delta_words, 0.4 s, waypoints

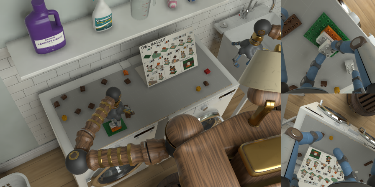R 654 1290 1089, 0 100 0, -97 0 -25, 44, tips 0 -32 179, 146 0 158, 0 32 179, -146 0 158. L -76 1586 863, 0 100 0, 47 0 -88, 25, tips 0 23 177, 116 0 177, 0 -22 178, -116 0 176. Base. Camera 1674, 4 83 56, 100 -5 0

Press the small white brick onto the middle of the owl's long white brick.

R right 0 close 1t500500500i501500499m500500500r499500499 L left 1 down 4 near 1 tipaway 0 close 15t500479487i500500500m500533479r500500500 B500500500
